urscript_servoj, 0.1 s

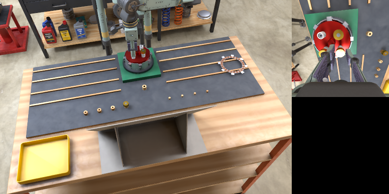R joints -64 107 60 123 58 104 27, 559 -20 143, 0 0 -100, 100 -9 0, 30. Torso joints 563. Base. Camera 1438 -110 926, -60 10 -79, 20 98 -3
servoj([-1.1140, 1.8724, 1.0449, 2.1549, 1.0160, 1.8085, 0.4728])
rq_move(192)
set_torso([0.563])
set_base([0.000, 0.000, 0.0000])

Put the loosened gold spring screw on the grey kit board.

servoj([-1.1064, 1.8592, 1.0381, 2.1559, 1.0215, 1.8213, 1.0133])
